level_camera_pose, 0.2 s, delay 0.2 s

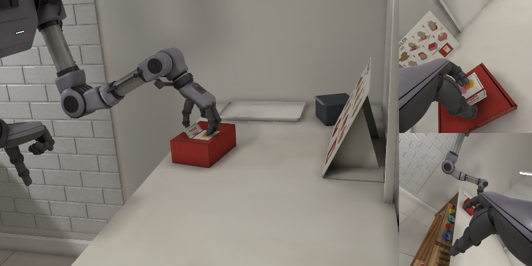R -387 416 1049, 27 92 29, 34 -37 86, 64, tips 15 -7 125, 25 100 126, 5 43 74, -11 40 66, -27 38 59. L -35 501 1429, -4 100 2, -88 -5 47, 53, tips 16 -7 123, 23 -74 125, 5 -76 125, -11 -40 65, -27 -38 59. Base. Camera 588, -3 34 94, 100 8 0
R403604512527592529534463586064t500500500i500500500m500500500r500500500l500500500 L491625607496600502412495547053t500500500i500500500m500500500r500500500l500500500 B500500500

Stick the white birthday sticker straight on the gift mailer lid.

R403604512527592529534463586063t501500500i500499500 L489626608495600502412495547043t500484500i500502500m500504498r500500498l500500499
